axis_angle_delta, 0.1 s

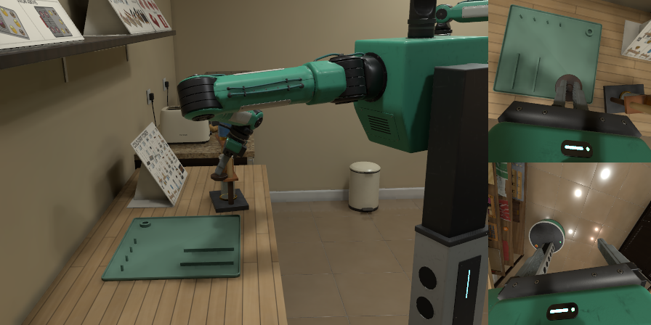R 375 -445 1349, 0 0 -100, 0 -100 0, 110. L 423 482 1081, 23 45 -87, 89 -45 0, 14. Camera -974 1066 1555, 86 -42 -29, -44 -90 -3

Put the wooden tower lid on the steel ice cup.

right position: 0.0 0.0 0.0; rotation: 0.78 -0.10 -0.61 0.1
left position: 4.3 -2.3 3.6; rotation: 0.76 -0.54 0.36 0.2; gripper: 0.0
